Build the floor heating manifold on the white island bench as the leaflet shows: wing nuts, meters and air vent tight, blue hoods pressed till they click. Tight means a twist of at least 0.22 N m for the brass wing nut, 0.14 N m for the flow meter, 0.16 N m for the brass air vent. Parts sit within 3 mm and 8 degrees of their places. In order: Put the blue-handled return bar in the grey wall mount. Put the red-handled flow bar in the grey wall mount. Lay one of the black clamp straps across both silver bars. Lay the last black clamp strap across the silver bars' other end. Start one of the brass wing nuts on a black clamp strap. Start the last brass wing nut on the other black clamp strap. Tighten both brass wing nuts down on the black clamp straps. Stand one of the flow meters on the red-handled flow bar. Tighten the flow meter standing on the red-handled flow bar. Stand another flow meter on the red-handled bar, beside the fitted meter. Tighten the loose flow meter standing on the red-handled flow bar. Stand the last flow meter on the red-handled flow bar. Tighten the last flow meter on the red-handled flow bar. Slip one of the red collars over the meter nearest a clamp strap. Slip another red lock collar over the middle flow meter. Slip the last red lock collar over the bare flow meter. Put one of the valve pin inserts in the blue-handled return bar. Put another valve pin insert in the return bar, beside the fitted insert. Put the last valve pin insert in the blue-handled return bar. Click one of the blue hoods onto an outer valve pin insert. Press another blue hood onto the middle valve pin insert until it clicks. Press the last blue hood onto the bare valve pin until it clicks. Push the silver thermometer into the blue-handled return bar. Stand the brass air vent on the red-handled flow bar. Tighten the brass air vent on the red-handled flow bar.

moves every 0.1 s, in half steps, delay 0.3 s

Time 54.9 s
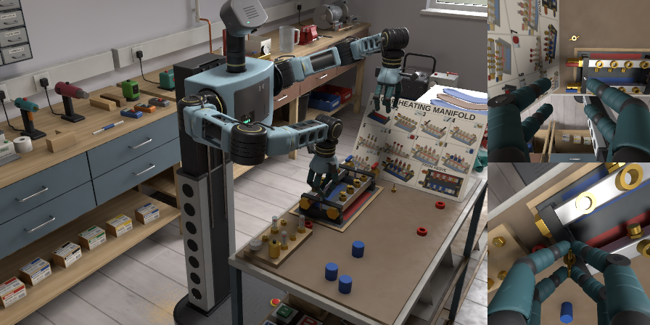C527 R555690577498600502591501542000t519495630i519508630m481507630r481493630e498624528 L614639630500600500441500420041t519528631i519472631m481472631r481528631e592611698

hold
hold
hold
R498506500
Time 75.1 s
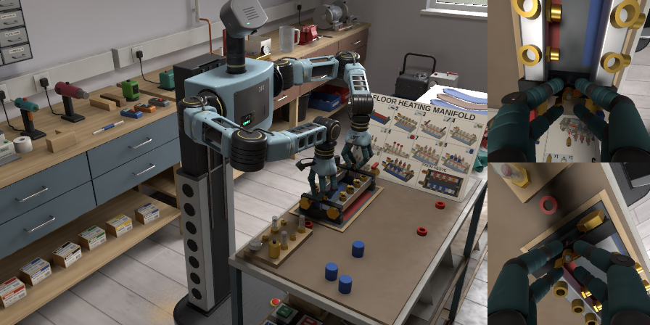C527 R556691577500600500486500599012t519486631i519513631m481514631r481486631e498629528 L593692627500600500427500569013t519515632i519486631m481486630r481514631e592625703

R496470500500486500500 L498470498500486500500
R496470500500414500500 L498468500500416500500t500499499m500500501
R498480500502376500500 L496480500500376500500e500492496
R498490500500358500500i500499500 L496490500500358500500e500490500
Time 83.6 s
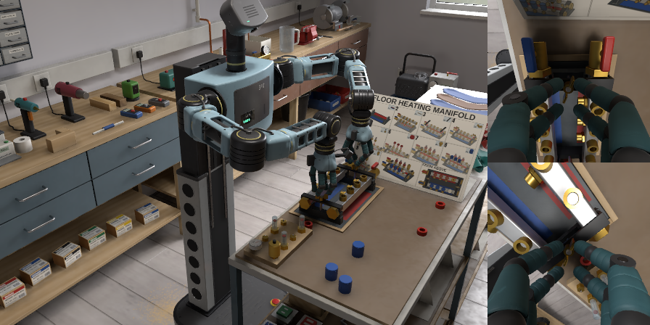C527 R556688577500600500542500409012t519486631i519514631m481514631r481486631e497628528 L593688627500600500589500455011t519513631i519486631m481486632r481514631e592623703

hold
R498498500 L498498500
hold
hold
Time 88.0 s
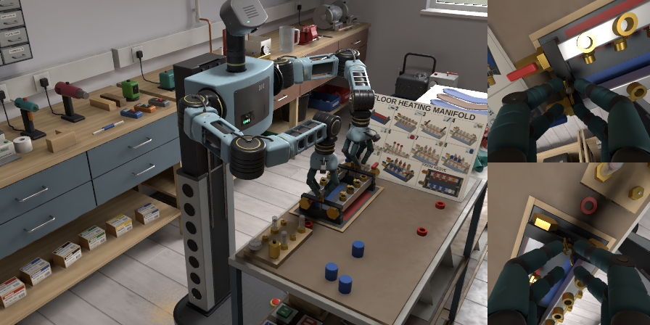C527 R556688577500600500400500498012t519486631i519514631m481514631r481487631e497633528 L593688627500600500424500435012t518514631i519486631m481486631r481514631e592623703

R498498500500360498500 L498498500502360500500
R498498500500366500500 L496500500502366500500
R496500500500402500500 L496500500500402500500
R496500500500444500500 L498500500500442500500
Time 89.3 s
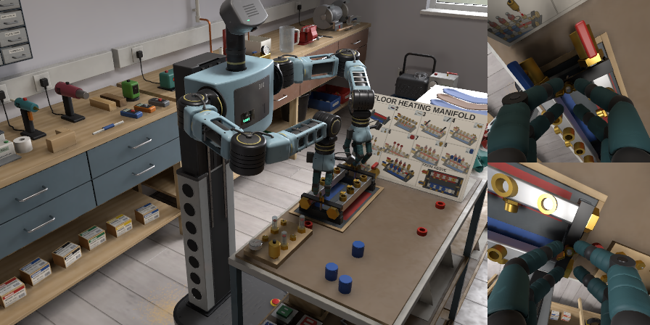C527 R556688577500600500477500403012t519486631i519514631m481514631r481487631e497631528 L593688627500600500543500410012t518514631i519486631m481486631r481514631e592623703

R496504500500636498500 L498502500500636498500
R498500500500648498500r500499501 L496500500500646498500
R498500500500652500500r500498501 L496500500498650500500
R498500500500654500500 L496500500500650500500
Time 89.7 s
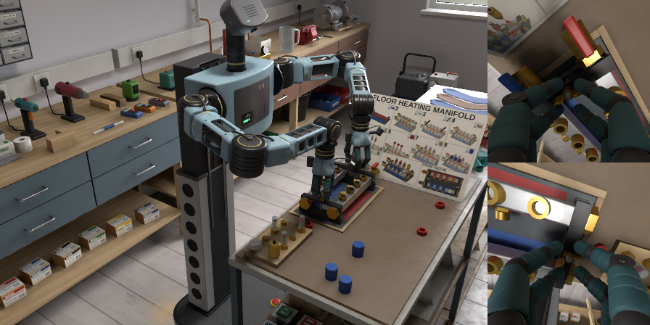C527 R556692577500600500450500413012t519486631i519514631m481514631r481487630e497633528 L593692627500600500510500401012t518514631i519486631m481486631r481514631e593623702

R498500500500654500500 L498500500500650500500t501501500e500496498
R498500500500654500500r500498501 L498500500500650500500
R498500500500654500500r500497501 L498498500500652500500
R498500500500654500500 L498498500500652500500
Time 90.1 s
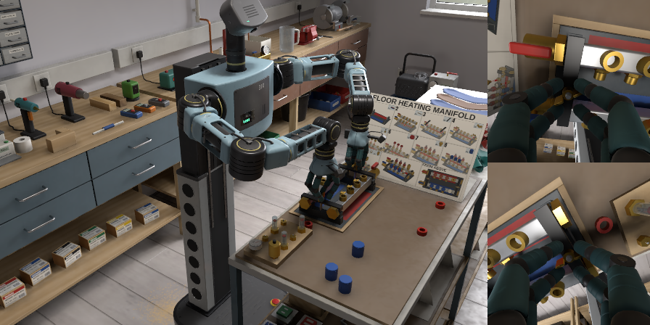C527 R556692577500600500402500478012t519486631i519514631m481514631r481487631e497635528 L593692627500600500435500424011t518514631i519486631m481486631r481514631e593624702

R498500500500654500500 L498498500500652500500
R498500500500654500500 L498500500500650500500t499500500m500500499e500494500
R498500500500654500500 L498500500500650500500
R498500500500654500500e500512504 L498500498500650500500
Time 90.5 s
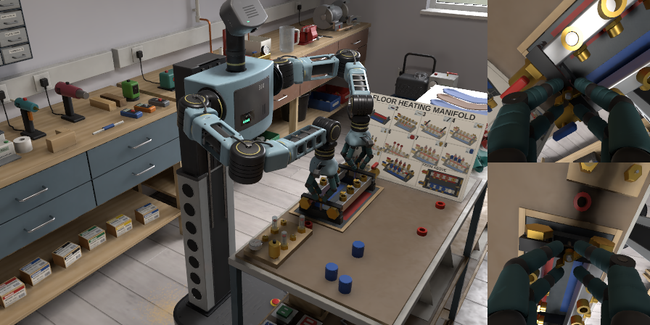C527 R556692577500600500419500558012t519486631i519514631m481514631r481485631e496638528 L593692627500600500400500497012t519514631i519486631m481486631r481514631e593624702

R498500500500654500500r500501500 L498498498500652500500m500499500
R498490500500608500500 L498490500500608500500t500500499
R498474500500528500500 L498474500500528500500
R498468500500448500500 L496468500500446500500
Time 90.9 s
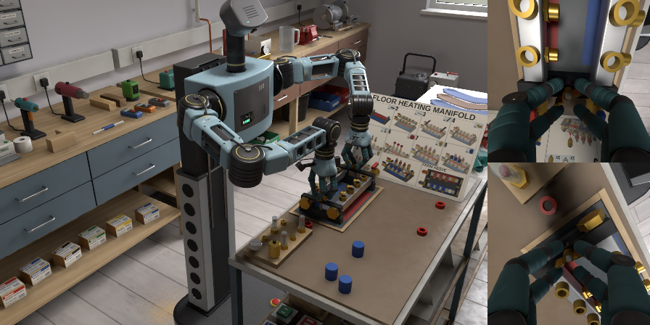C527 R556692577500600500489500599012t519486631i519514631m481514631r481485631e496640529 L593692627500600500430500571012t518514631i519486631m481486630r481514631e593623702

R498474500500392500500i500501500 L496474500500390500500
R496486500500364500500 L496486500500364500500t500499500i500504498m500503499r500497499
R496494500500354500500 L498494500500354500500t500495499i500510496m500509497r500491497e500496500
R498498500500350500500 L498498500500350500500t500499500i500503499m500502499r500498499
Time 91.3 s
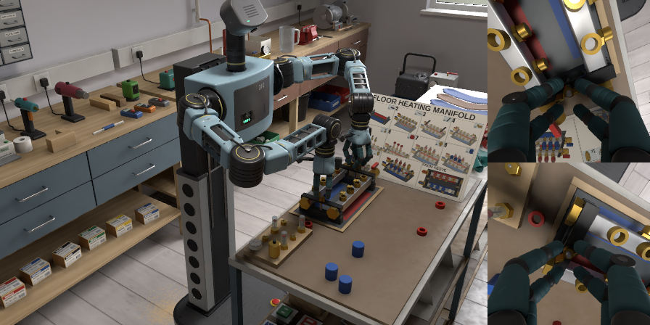C527 R556689577500600500505500600012t519486631i519514631m481514631r481486631e497638529 L593689627500600500441500581012t519514630i519486631m481486631r481514631e592622703

R498500500500350500500 L498498500500350500500t500501501i500497501m500498501r500502501
R498498500500348500500i500499500 L498498500500348500500r500505502
R496500500500348500500 L498498500500348500500
R498500500500348500500e500482498 L498498500500348500500e500498498
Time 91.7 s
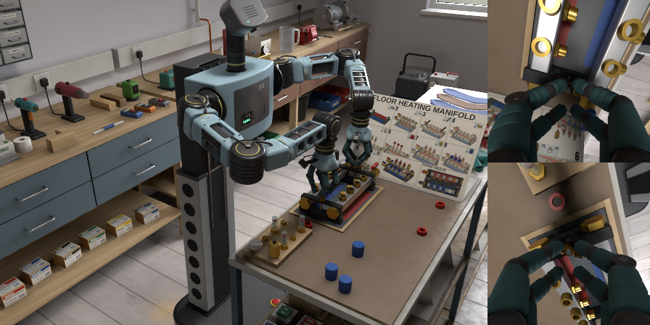C527 R556688577500600500433500574012t519486631i519515631m481514631r481486631e497637528 L593688627500600500401500515004t519512630i519492629m481490629r481509629e592622703

R498500498500348500500 L496500500500350500500
R498498500500350500500 L496500500500350500500
R496498500500350500500 L496500500500350500500
R496498500500350498500 L498498500500348500500
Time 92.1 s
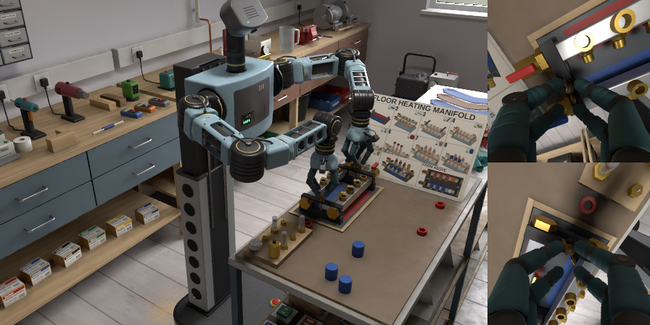C527 R556688577500600500400500500012t519486631i519514631m481514631r481486631e497634528 L593688627500600500422500437011t519514631i519487631m481486631r481513631e592622703

R498498500502348498500 L498498500500348500500e500496498
R498500500502348500500 L496498500502348500500
R498500500500348500500 L496498500502348500500
R498498500500348500500 L498498500502348500500
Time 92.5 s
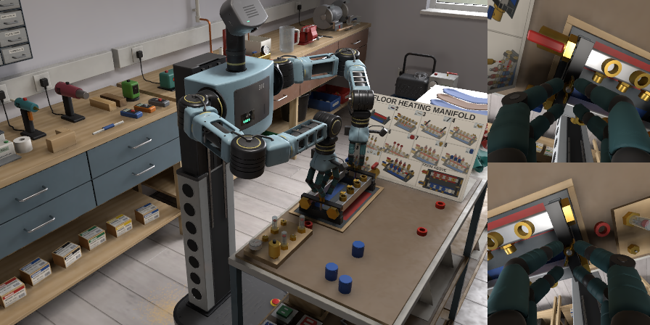C527 R556688577500600500432500427011t519486631i519514631m481514631r481486631e497633528 L593688627500600499494499400011t519514631i519486631m481486631r481514631e592622703

R496498500500348500500e500488500 L498500500500350500500
R496498500500350500500 L498500500500350500500
R496500500500350500500 L498498500500350500500
R498500498500350500500 L496500500500348500500
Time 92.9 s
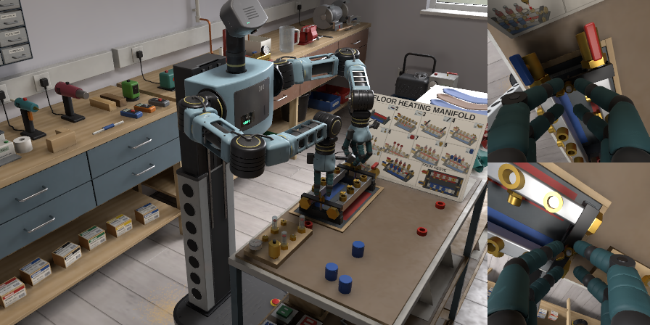C527 R556688577500600500509500400011t519486631i519514631m481514631r481486631e497632528 L593688627500600500570500428011t519514631i519486631m481486631r481514631e592622703

R498500498500348500500 L496498500500348500500
R498500498500348500500 L498498498500348500500
R498500500500348500500 L498498500500348500500
R498498500500374500500 L498500500500374500500e500496500
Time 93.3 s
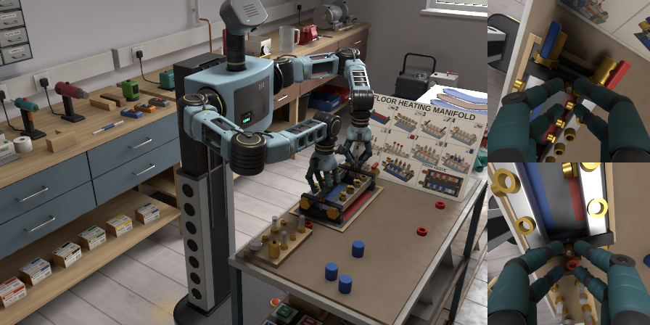C527 R556688577500600500579500439011t519486631i519514631m481514631r481486631e497630528 L593688627500600500600500502011t519514631i519486631m481486631r481514631e592622703

R498498500500418500500 L498498500500418500500
hold
hold
L498500500500496500500
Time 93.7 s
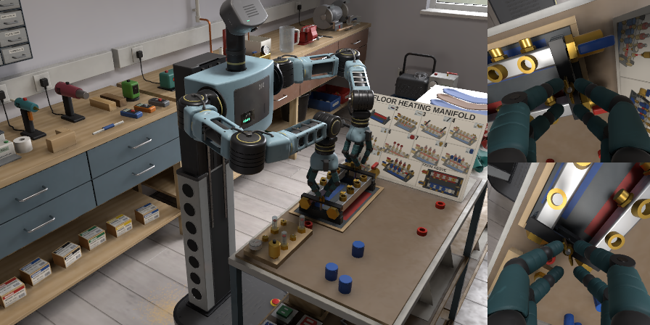C527 R556688577500600500599500512011t519486631i519514631m481514631r481486631e497630528 L593688627501600500570500572011t519514631i519486631m481486631r481514631e592622703

hold
hold
R496516502500496500500 L496516500500490500500
R494530502500502500500t500505500i500495500m500495500r500506500 L496528500500488500500t500495500i500504500m500504500r500495500
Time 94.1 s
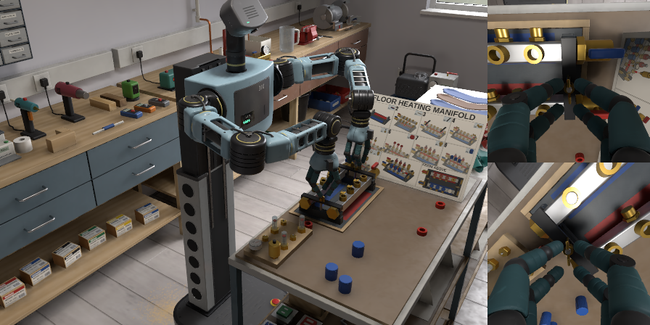C527 R556688577500600500598500522011t519486631i519514631m481514631r481486631e497630528 L593688627500600500562500579011t519514631i519486631m481486631r481514631e592622703

R494532502500540500500e500512502 L496528500500526500500
R496520502500588500500t500505500i500495500m500495500r500506500e498510500 L498518500500578500500t500495500i500505500m500504500
R496508500500626500500t500501500i500495500r500506500e498508500 L498506500500624500500t500495500i500505500m500505500
R496502500500646500500i500495500m500500499r500505500e498510500 L498502500500644500500t500495500i500499500r500500499
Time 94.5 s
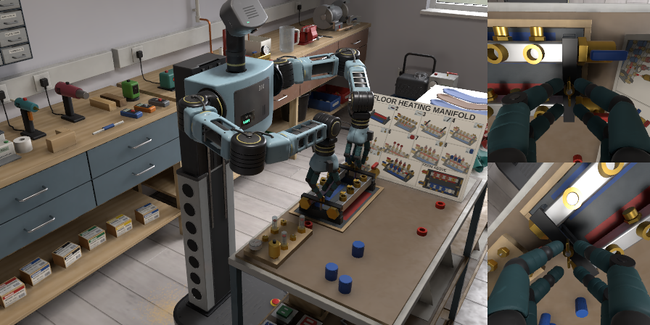C527 R556690577500600500598500522008t519488631i519512631m481512631r481488631e497631528 L593691627500600500559500581008t519512631i519488631m481487631r481512631e593623702

R498500500500652498500t500506497i500492496m500490496r500509496 L498500500500652500500t500499500i500499500m500504500
R498500500500654498500t500518491i500478487m500474485r500522486 L498500500500654500500t500499499i500503499m500501500r500497499
R496500500500654498500t500527484i500467475m500461473r500533474 L496500500498654498500t500490494i500521490m500515492r500480491
R496500500500654500500t500527483i500464471m500460469r500536471 L496500500498654498500t500479487i500534479m500529480r500467480
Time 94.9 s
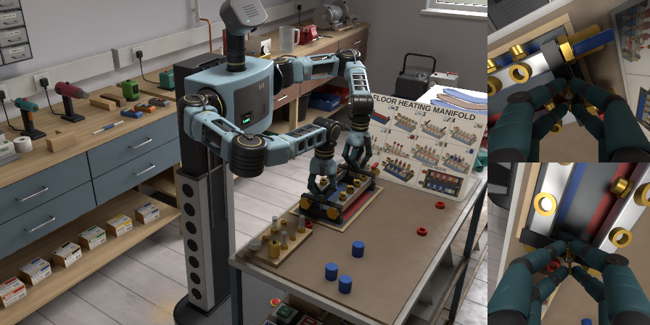C527 R556692577500600500591500458002t519490632i519507632m481511632r481494632e497633528 L593692627500600500595500531002t519507632i519489632m481492631r481511631e593622702

R496498500500654500500r500535471 L496500500498654498500t500473482i500540470m500537470r500461471
R496498500500656500500 L496498500500656500500t500474483
R496498500500656498500e500512502 L496498500500656500500r500463472e502496496
R496498500500654498500 L496498500500654500500
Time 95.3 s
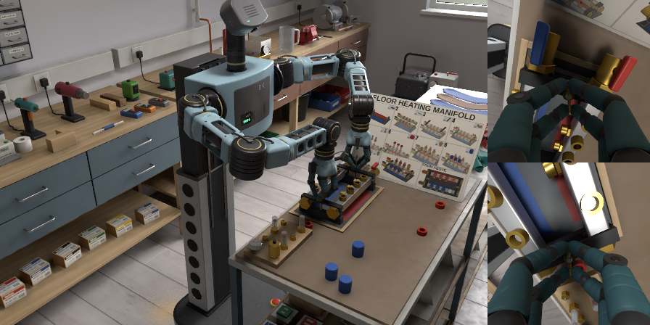C527 R556692577500600500529500404000t518493630i519506630m481509631r481495630e497635528 L593692627500600500587500450000t519505630i519491631m481494630r481508630e592623703

R496498500500654500500 L496498500500654498500
R494498502500654500500 L496498500498654498500
R494498502500654500500 L496498500498654498500e500496498
R494498502500654500500 L498498500500654500500
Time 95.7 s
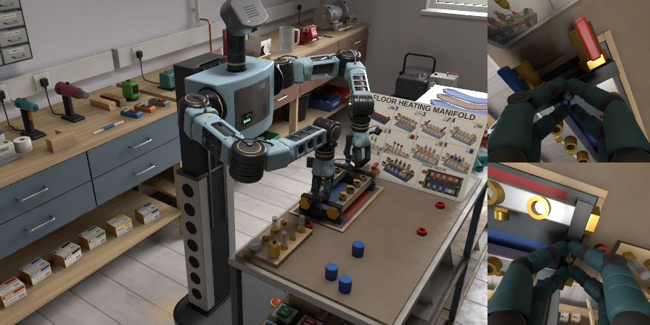C527 R556692577500600500448500415000t518493630i519506630m481508631r481495630e497637528 L593692627500600500520500402000t519505630i519492631m481495630r481508630e593623702

R496498502500654500500 L498498500500654500500
R496498502500654500500 L498498500500656500500
R496498504500654500500 L498498500498656500500
R496498504500654500500 L498498500498656500500e500496500
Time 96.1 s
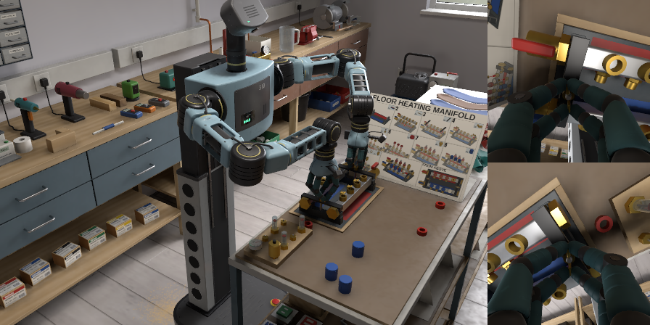C527 R556692577500600500402500483000t519493630i519506630m481508631r481495630e496639529 L593693627500600500440500420000t519505630i519491631m481494630r481508630e593622702

R496498504500656500500 L498498500498654500500
R496498504500656500500 L498498500500654500500
R496498504500656500500e502512506 L498498500500654498500
R498498504500648500500 L498498500500648500500
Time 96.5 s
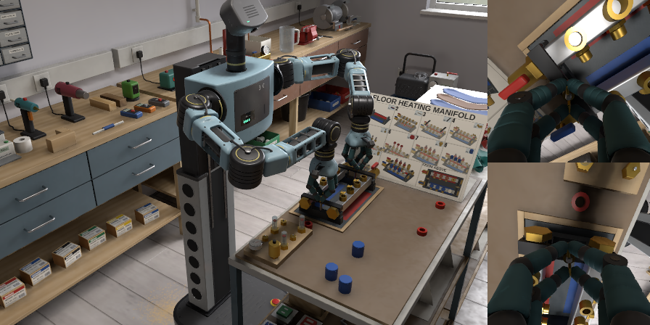C527 R556692577500600500421500562000t518492630i519506630m481508631r481495630e496642529 L593693627500600500400500492000t519505630i519491631m481495630r481508630e592622702

R498498504500608500500 L498498500500610500500
R498498502500564500500i500467473r500534472 Lt500477485i500540469m500534472r500461470
Ri500468474r500533473
L496498500
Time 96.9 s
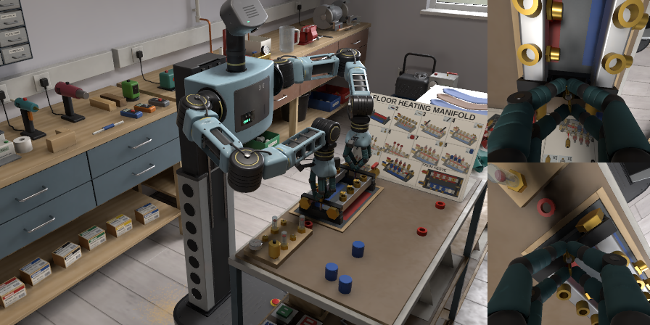C527 R555692577500600500492500600000t518491631i519504630m481509631r481496630e496644530 L593693627500600500426500567000t519504629i519490631m481496630r481509631e593622702

Ri500469475r500532474 L496498500498506500500
hold
hold
Li500541468m500532473r500460469
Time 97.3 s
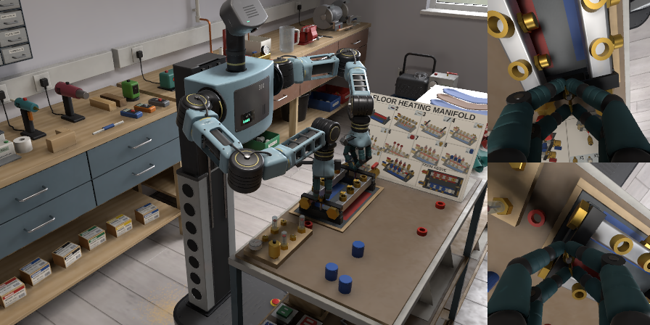C527 R555692577500600500509500600000t518490631i519503629m481510631r481497630e496644530 L593693627500600500438500579000t519503629i519490631m481497629r481510631e593622702

Rt500516492i500483489m500476487r500518489 Lt500488494i500524488m500518489r500477488
Rt500499500i500499500m500501500r500499500 Lt500501500i500500501m500501500r500500501
Rt500498500i500502500m500502500r500498500 Lt500502500i500498500m500498500r500502500
Rt500496500i500504500m500504500r500496500 Lt500504500i500496500m500496500r500504500
Rt500496500i500509500m500504500r500491500 Lt500508500i500495499m500491500r500506499
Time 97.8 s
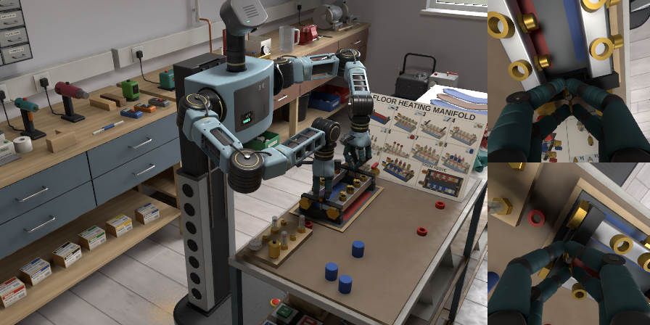C527 R555692577500600500509500600000t518489631i519504630m481511631r481496630e496644530 L593692627500600500439501579000t519504630i519489632m481496630r481511631e592622703

Rt501496499i500510500m500504499r500490500 Lt500509501i500495498m500489500r500506499
Rt501498500i500508501m500502500r500492501 Li500497499m500492501r500503500
Rt501501500r500496501 Lt500504501i500501500r500499500
Rm500499500 Li500502500
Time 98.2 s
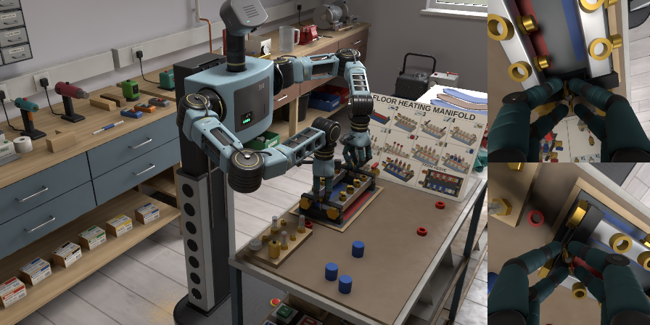C527 R556692577500600500511500599011t518484631i519511630m481515631r481488630e496644530 L593692627500600499440500580012t519511630i519484632m481489630r481517631e592622703

Rm500499500
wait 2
R492478492500490500500t500494500i500506500m500505500r500495500 L498468502
R481458481500478500500 L500436506500498500500
R461452455500448500500m500505500r500495500 L507398516500492500500e489466522
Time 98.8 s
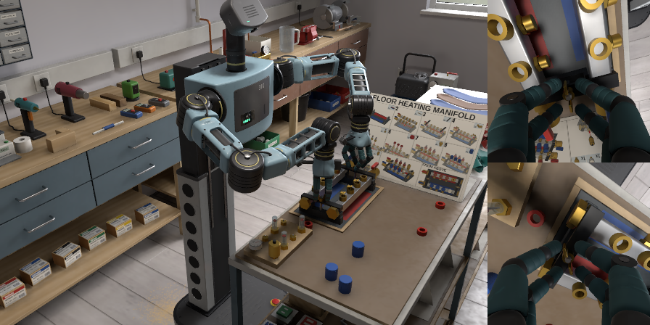C527 R556692577500600500511500599014t519484631i519515631m481516631r481484631e496644530 L593692627500600499440500580015t519515631i519484631m481485631r481516631e592622703

R438462428500420500500 L511376528502486500500
R421480404500394500500 L517368541502480500500
R410494391500378500500 L524370551502474500500
R404504387500370502500 L526392555502472500500
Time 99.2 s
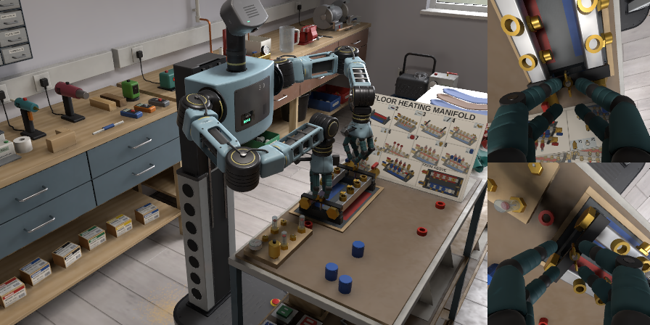C527 R551686572500600500489500599025t519479631i519520631m481521631r481479631e490641525 L594680629500600499437501578015t519515631i519484631m481485631r481516631e591619706

R404512387500368502500 L524418551502474500500
R408516391498374502500 L515450538
R415518399498384500500
R429514418498406500500 L502490508
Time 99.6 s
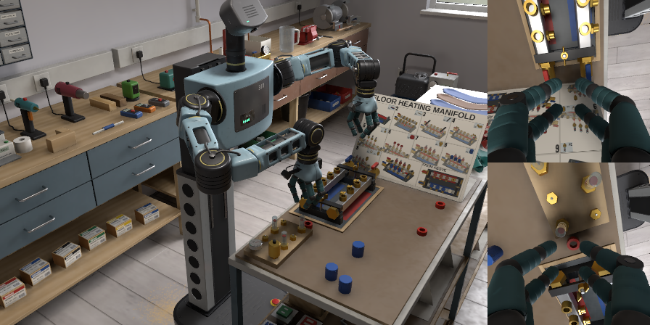C527 R537686554501600500429500570026t519479631i519520631m481521631r481479631e470638517 L598662637500600499427501568015t519515631i519484631m481485631r481516631e587616713

R446512438500428500500
R467508463500456502500
hold
hold
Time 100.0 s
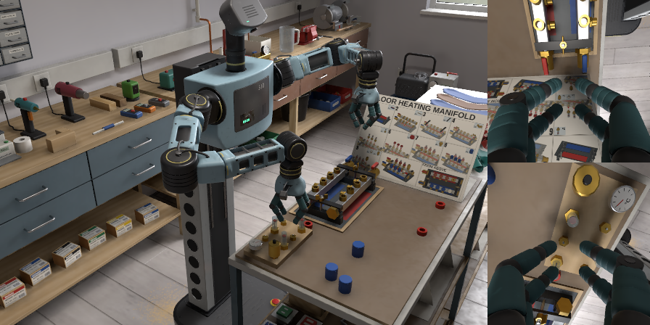C527 R525689540501600501402501521026t519478631i519521631m481521631r481479631e452635516 L599659640500600500425500566015t519515631i519484631m481485631r481516631e586616714

R498498500498498500500
R498498500
hold
R498508500
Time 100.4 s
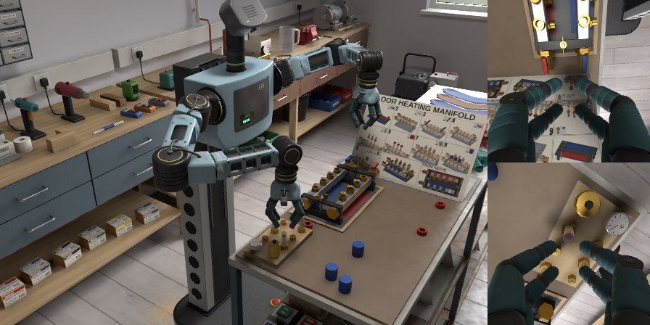C527 R524689538500600500401500512026t519478631i519521631m481521631r481479631e450634516 L599659640500600500425500566015t519515631i519484631m481485631r481516631e586616714

R498524500
R498536500
R498542500
R496534500t500510500i500496500m500495500r500506500
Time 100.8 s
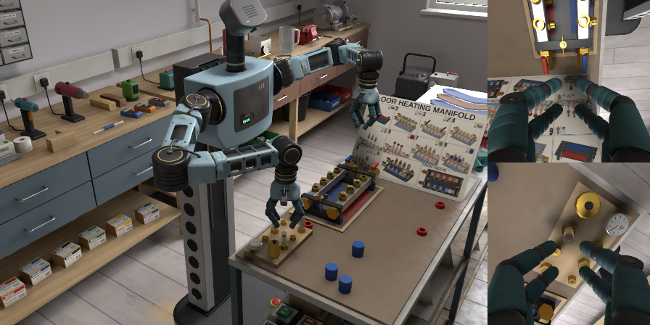C527 R523690538500600500401500512026t519478631i519521631m481521631r481479631e450635516 L599659640500600500425500566015t519515631i519484631m481485631r481516631e586616714

R498522500
R498512500t500505500m500495500
Rt500503500i500496501m500495500r500506500
Rt499500500i500496501m500495500
